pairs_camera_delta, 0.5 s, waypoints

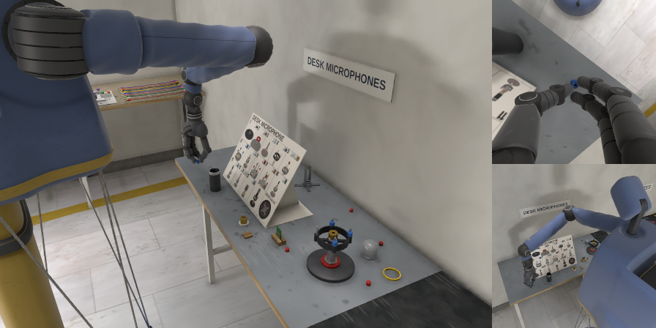R -203 -26 1660, 3 89 45, -83 -23 51, 0, tips 0 -13 175, 15 14 179, -15 4 175. Base. Camera 797, -3 -89 -45

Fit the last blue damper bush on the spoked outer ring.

position x=+62 y=+1 z=-101 rotation rx=-0.2 ry=-0.6 rz=+1.1 thumb thumb_x=+0 thumb_y=+7 thumb_z=-3 index index_x=+0 index_y=-11 index_z=-5 middle middle_x=+0 middle_y=+0 middle_z=+0 | base forward=+0 left=+0 turn_left=+0.0
